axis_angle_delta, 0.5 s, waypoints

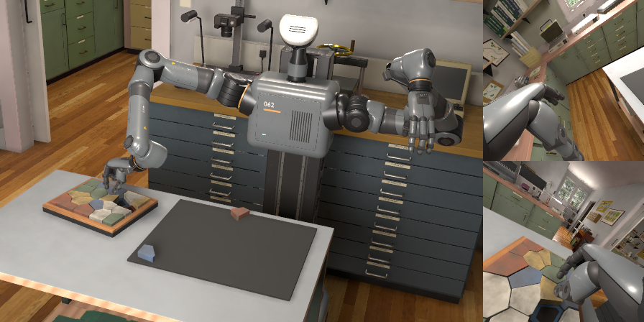R 435 -501 74, 1 -30 -95, -30 -91 28, 4, tips 17 30 124, 24 58 125, 6 44 75, -13 41 67. L 370 401 384, 0 0 -100, -96 -29 0, 96, tips 17 13 122, 29 -106 123, 6 -107 125, -18 -107 121. Base. Camera 1947 373 990, -87 -25 -42, -30 95 6

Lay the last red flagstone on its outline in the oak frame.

right gripper: 0.0; thumb: 0.0 0.9 0.0; index: 0.0 -0.7 0.0; middle: 0.0 0.0 -0.1; ring: 0.0 0.0 0.0
left position: 0.0 0.0 0.0
base: 0.0 0.0 0.0
